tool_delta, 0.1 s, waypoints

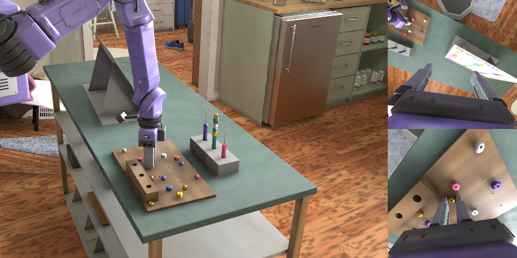R -107 697 1166, 0 100 0, 9 0 100, 20. L -221 319 1485, 0 100 0, -63 0 77, 94. Base. Camera 721, 2 45 89, 100 -4 0

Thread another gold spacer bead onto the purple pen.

R499500500500500500488 L500500500500500500500 B500500500
